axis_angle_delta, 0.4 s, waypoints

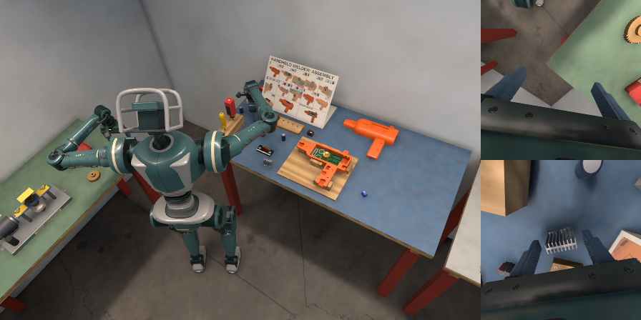R 560 -332 42, 0 0 -100, 100 -3 0, 70. L 299 386 154, 1 0 -100, 1 100 0, 110. Base. Camera -830 -514 1471, 59 14 -80, 7 -99 -12

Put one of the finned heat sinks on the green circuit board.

right position: 0.0 0.0 0.0; rotation: 0.10 -0.67 -0.73 0.5; gripper: 2.6
left position: -0.1 0.0 0.0; rotation: -0.08 0.75 0.65 0.8
base: 0.0 0.0 0.0
